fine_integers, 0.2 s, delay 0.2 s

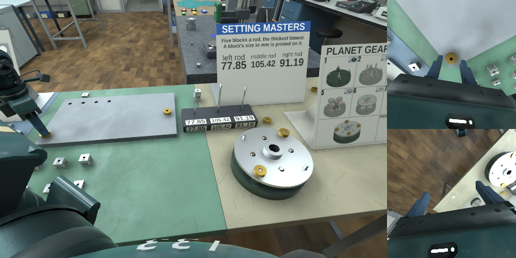R 382 -291 334, 0 0 -100, 0 100 0, 110. L 220 661 54, -1 -2 -100, -15 -99 2, 42. Base. Head 30 43. Camera 101 42 444, 63 37 -69, 51 -86 0
38229,-29109,33431,2,31415,2,11000,21995,66080,5390,31149,-2311,-159,4196,0,0,0,5323,7555

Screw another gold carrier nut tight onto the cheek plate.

38211,-29121,33436,2,31414,3,11000,22056,66131,3282,31146,-2419,-169,1696,-12,8,1,5311,7554
